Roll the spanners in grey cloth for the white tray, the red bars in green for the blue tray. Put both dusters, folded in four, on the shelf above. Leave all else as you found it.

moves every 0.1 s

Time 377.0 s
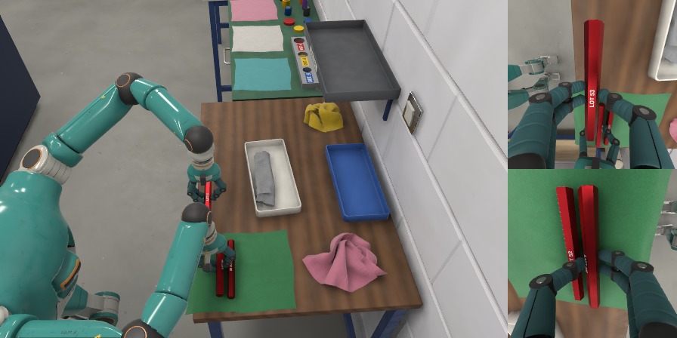C548 R475753390515599501401515495016t500483645i512516646m488516647e444703318 L465730433500600500600500504017t500517644i512482646m488483646e411671485

hold
hold
hold
R500500500t500509497i500493498m500493498
Rt500501500i500499500m500499500
Rt500498500i500501500m500501500
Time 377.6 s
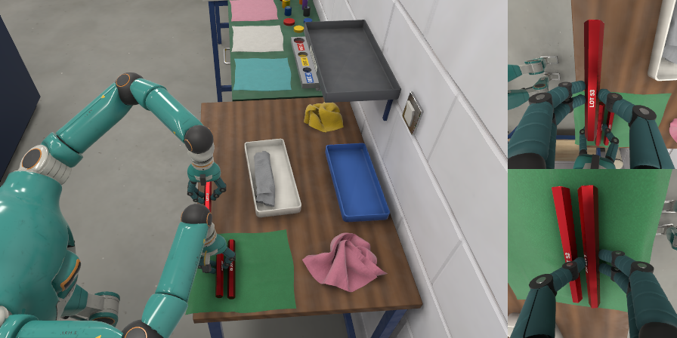C548 R475754390515599501401515496018t500481646i512517647m488517647e444703318 L465730434500600500600500504017t500517644i512482646m488483646e411671485

R499500500i500501500m500501500
R498499500t500500499 Lt500486494i500508498m500512495
R497499500t500499500i500502500m500502500
Rt500497500i500504500m500504500
R498500499t500496500
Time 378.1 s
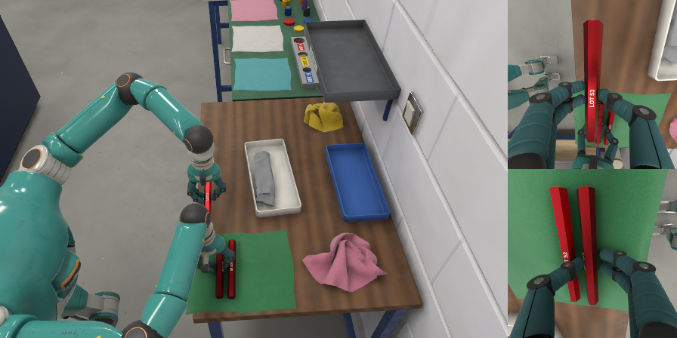C548 R474754390515599501401515496023t500479645i512519647m488519647e444703318 L465730434500600500600500504017t500517644i512482646m488483645e411671485

Rt500497500i500503500m500503500
Rt500499500
hold
hold
R500494500
R500488500
